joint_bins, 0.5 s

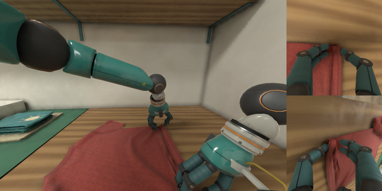R joints 86 49 -96 104 105 -44 -52, 372 -32 26, -18 44 -88, -33 82 47, 28, tips 0 -23 145, 12 23 147, -12 22 146. L joints 85 32 -85 67 -112 57 -6, 631 76 29, 40 -5 -92, 34 -92 20, 31, tips 0 25 145, 12 -22 146, -12 -24 146. Torso joints 482. Base. Head 18 14. Camera 197 28 287, 92 29 -24, 30 -95 0

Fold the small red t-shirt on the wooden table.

130 130 126 129 125 125 131 97 128 119 128 128 132 128 128 133 128 129 123 129 121 129 128 126 89 128 133 128 128 123 128 128 123 127 128 128 128 128 128 128
